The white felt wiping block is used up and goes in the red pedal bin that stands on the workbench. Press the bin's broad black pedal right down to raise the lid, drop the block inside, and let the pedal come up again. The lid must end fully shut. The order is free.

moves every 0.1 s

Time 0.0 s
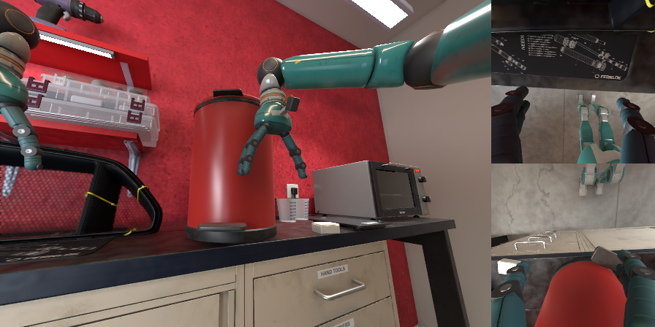C489 R516485339500600500409500459126t500425646i512574647m488574647e585440314 L397484310500600500591500541126t500575645i512426647m488426647e386440237

Rt500501500i500499500m500499500 Lt500499500i500501500m500501500
R506501502t500509500i500491500m500491500 L512501502503501500500t500491500i500509500m500509500
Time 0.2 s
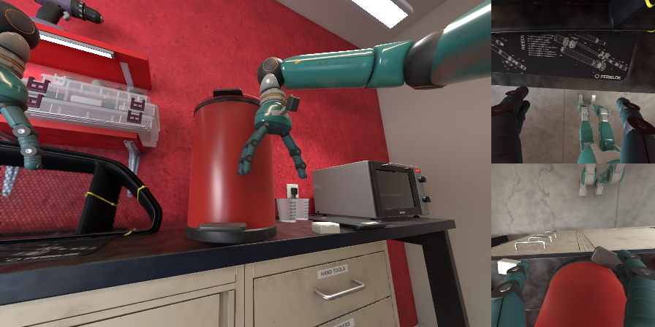C489 R516485339500600500409500459126t500426646i512573647m488573647e585440314 L397484310500600500591500541126t500574646i512427647m488427647e386440237

R516503506501502500500t500512500i500488500m500488500 L532503504507504501500t500488500i500512500m500512500
R525505511502503501500t500511500i500489500m500489500 L547503505510506502500t500489500i500511500m500511500
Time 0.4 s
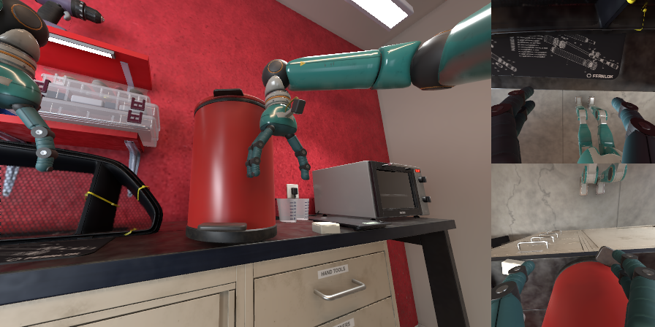C489 R519485340500600501408500460116t500433646i512566647m488566647e588441314 L403485311499600505592499538117t500568646i512434647m488434647e386440237

R529507514503503501500t500508499i500490499m500490499 L553503507511506503500t500491500i500511500m500511500
R529509517503503501500t500507500i500489500m500489500 L554505509512506502500t500493500i500511500m500511500e507493505
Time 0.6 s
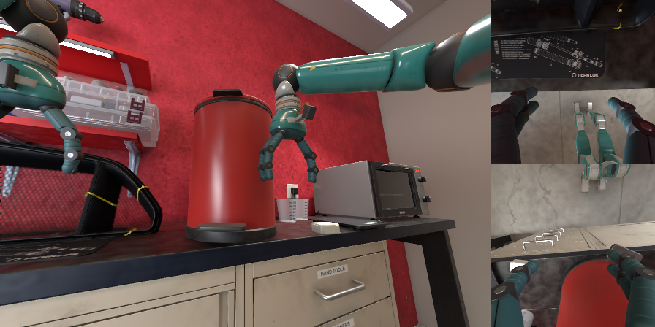C489 R527487344499600503407500463102t500439646i512558647m488558647e592443312 L417486313497599515594498533102t500561646i512441647m488441647e386439237

R528510520503504501500t500506500i500489500m500489500 L554506509512507502500t500494500i500504500m500504500e510492508
R528510522503504501500t500506500i500495500m500495500 L554507509511507502500t500494500i500504500m500504500e512493511
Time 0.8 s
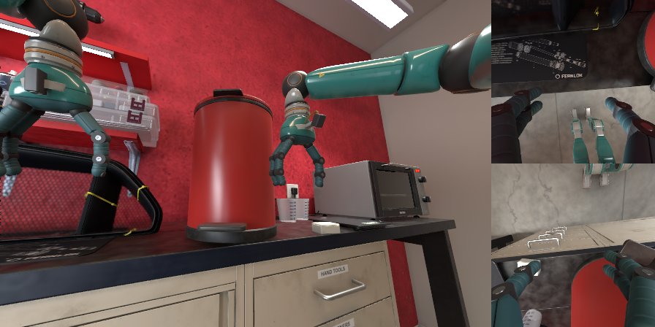C489 R533489349498600505406500466092t500443646i512552647m488552647e597445310 L428487315496597524596497528094t500557646i512445647m488445647e388437238

R527511522503504501500t500507500i500496500m500496500 L554506510512506502500t500502500i500502500m500502500e515493515
R525511523503503501500t500507500i500497500m500497500 L554506511512506502500t500494501i500510500m500510500e517493517
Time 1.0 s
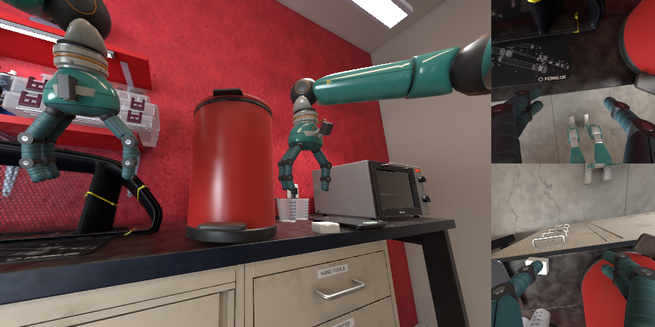C489 R537491352498600507405500468088t500446646i512551647m488551647e600447309 L437488317496595530597497525092t500556646i512446647m488446647e392435242

R524511524503503500500t500503501i500494500m500494500 L553507511512507502500t500498500i500502500m500502500e520493519
R524513524503504500500t500500499i500498500m500498500 L553509512512507502500t500496500i500502500m500502500
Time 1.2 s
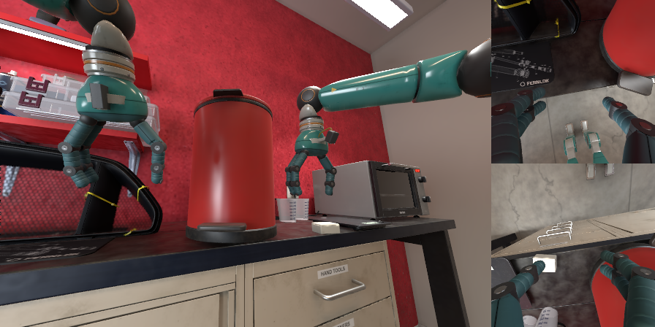C489 R543494358498600509405500470082t500449646i512549647m488549647e602448308 L449490319496592539598497519085t500554647i512451647m488451647e396434246

R524513524503504501500t500502500 L553509512512507502500t500487499i500507500m500507500
R523514525503504501500t500509500i500493500m500493500 L553509513511507502500t500500499i500498500m500498500
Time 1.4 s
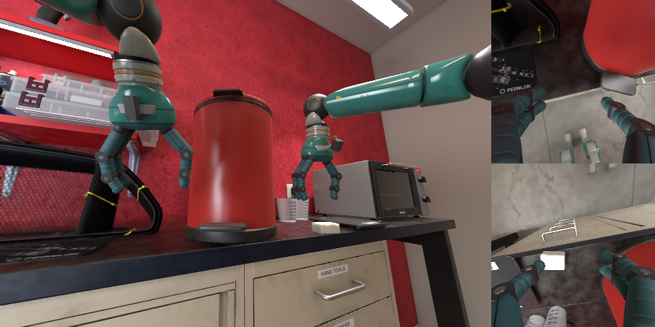C489 R548497363497599511404500473081t500449646i512547647m488547647e604450307 L460492322496588547599497514083t500551646i512451647m488451647e402433251

R521514525503503501500t500502500i500501500m500501500 L552509514512506502500e533497524
R520515524503503501500t500506500i500495500m500495500 L551510515512506502500e535498523
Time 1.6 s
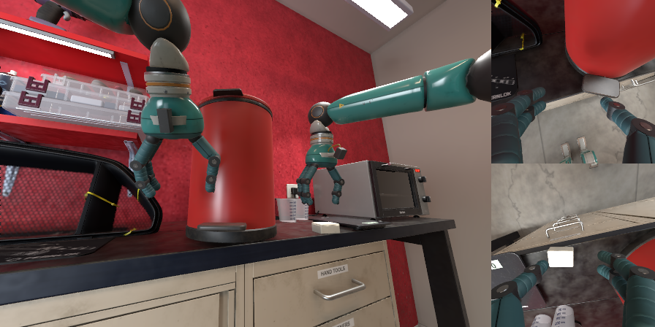C489 R554500370497599513403500476074t500453646i512545647m488545647e605451307 L474494326497582557600498508084t500551646i512450647m488450647e409432256

R518515521503503501500t500497500i500504500m500504500 L550511515512507502500e537501523
R514516518503503500500 L545512517511506502500e534506522
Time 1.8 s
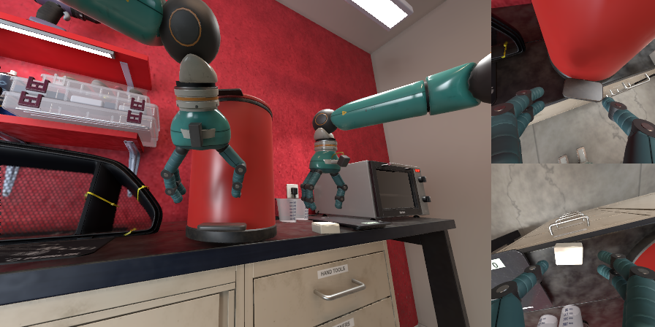C489 R557503373496599515403500477073t500454646i512544647m488544647e605452307 L482496329499579562600499504087t500553645i512449647m488449647e417432262

R509515514502503500500 L537512517510505501500e530507518
R505511508 L523510513506504501500
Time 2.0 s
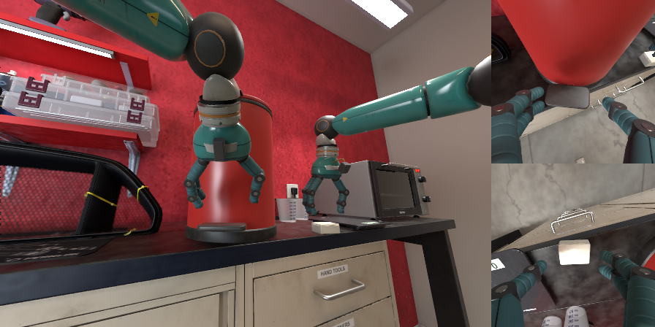C489 R559506376497599516402500480079t500452646i512547647m488547647e605453307 L491498333500574568600500500087t500553645i512449647m488449647e424434266

R502504503 L509504506503502500500
R500501500
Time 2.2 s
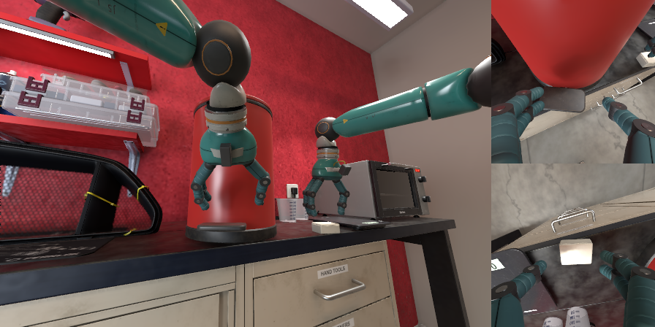C489 R559507377497599517402500480079t500451646i512548647m488548647e605453307 L493499334501572569600500499087t500553645i512448647m488448647e427435267

hold
hold
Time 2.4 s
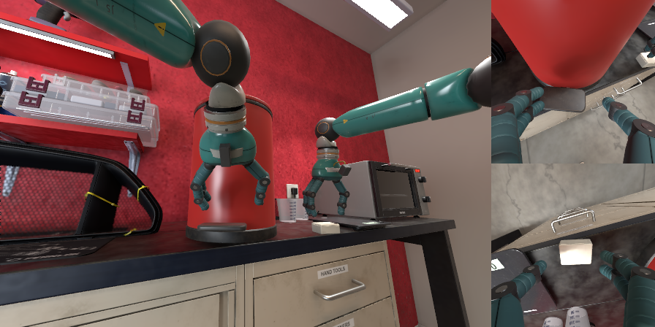C489 R559508377497599517402500480079t500451646i512548647m488548647e605453308 L493499334501572569600500499087t500553645i512448647m488448647e426435267

L500500500
R499501500 Lt500494500i500504500m500504500
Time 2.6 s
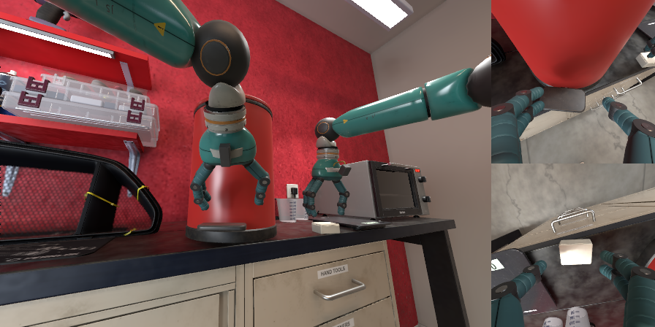C489 R559508377497599517402500480079t500451646i512548647m488548647e605453307 L493499334501572569600500499087t500553645i512448647m488448647e426435267

R498508499 Lt500487500i500511500m500511500
R496515499
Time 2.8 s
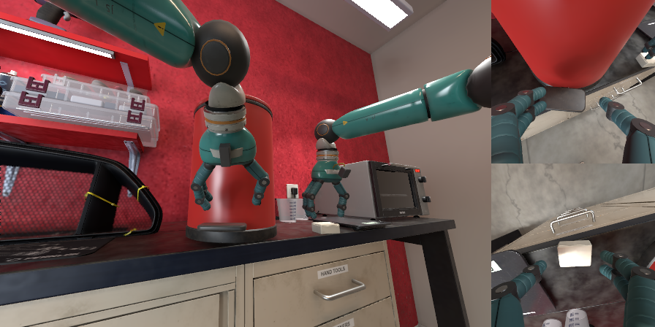C489 R559509377497599517402500480079t500451646i512548647m488548647e605454308 L493499334501572569600500499079t500548645i512452647m488452647e426435267

R497518500 Li500511500m500511500
R498518501500501500500t500505500i500496500m500496500 Lt500496500i500511500m500511500
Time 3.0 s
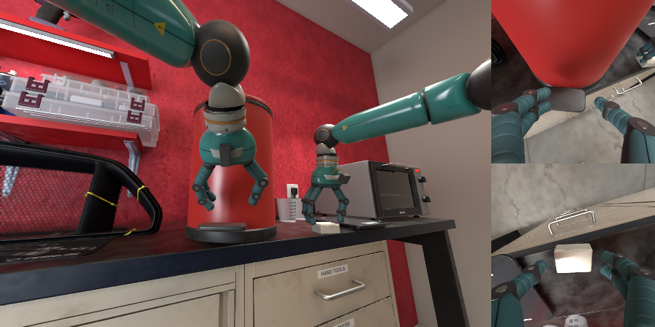C489 R558513377497599517402500480079t500451646i512548647m488548647e605454308 L493499334501572569600500499065t500541645i512459647m488459647e426435267

R499515502t500512500i500489500m500489500 Lt500497500i500512500m500512500
R499511502i500489500m500489500 Lt500491500i500512500m500512500
